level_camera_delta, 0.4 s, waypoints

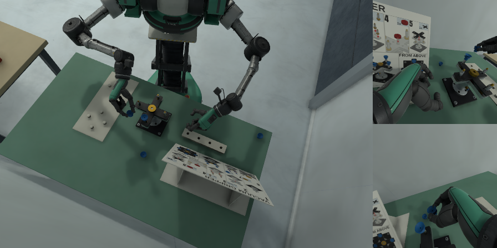R -178 793 365, 49 63 -61, -78 -1 -63, 7, tips 16 31 124, 15 61 125, 7 45 64, -10 43 57, -22 42 52. L 76 879 379, -72 63 28, 37 0 93, 24, tips 16 -20 107, 17 -74 107, 7 -44 74, -9 -40 66, -21 -39 59. Base. Camera 1004, 7 92 37, 100 -8 0

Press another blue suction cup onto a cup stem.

R503502588499514499493t501510497i502490497m500500500r500500499l500500500 L500500500t501501500m500500500r500500499l500500500 B500500500
